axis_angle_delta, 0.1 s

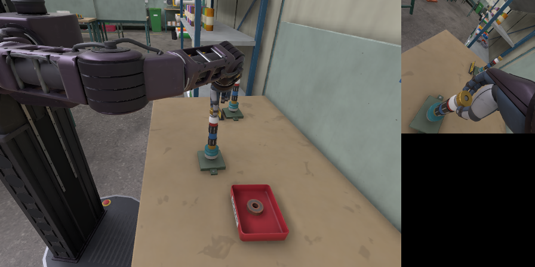R 513 47 215, 0 0 -100, -8 100 0, 27, tips 13 19 105, 20 59 106, 5 59 106, -8 34 55, -18 33 50. Camera 521 -537 506, -7 83 -55, 99 11 3

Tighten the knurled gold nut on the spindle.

position: 0.0 0.2 -0.1; rotation: 0.00 0.00 1.00 22.3; gripper: 1.0; thumb: 0.0 0.4 0.0; index: 0.0 -0.1 0.0; middle: 0.0 -0.2 -0.1; ring: 0.0 0.0 0.0; little: 0.0 0.0 -0.1
